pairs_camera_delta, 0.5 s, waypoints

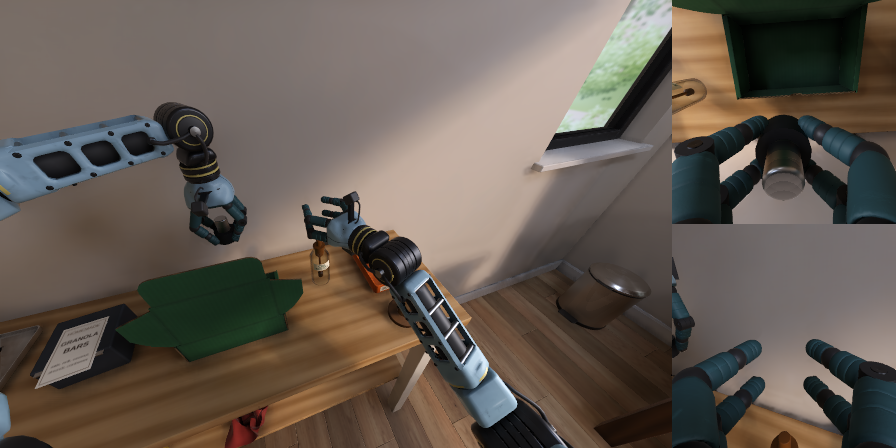R -44 -30 521, -65 -42 63, 76 -40 52, 36, tips 18 -26 131, 19 26 131, -19 26 131, -19 -25 131. L -243 19 494, 0 79 61, -96 16 -21, 23, tips 19 19 130, 19 -20 130, -19 -16 130, -19 15 130. Base. Camera 537, 0 -80 -61

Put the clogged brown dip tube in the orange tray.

R: position x=+0 y=+64 z=+48 rotation rx=-0.6 ry=+0.0 rz=+0.0 grip=+1 thumb thumb_x=+0 thumb_y=+0 thumb_z=+0 middle middle_x=+0 middle_y=+1 middle_z=+0 ring ring_x=+0 ring_y=-1 ring_z=+0 | L: position x=+0 y=+0 z=+0 grip=-15 thumb thumb_x=-1 thumb_y=-19 thumb_z=-7 index index_x=+3 index_y=+32 index_z=-18 middle middle_x=+3 middle_y=+29 middle_z=-16 ring ring_x=+3 ring_y=-31 ring_z=-17 | base forward=+0 left=+0 turn_left=+0.0
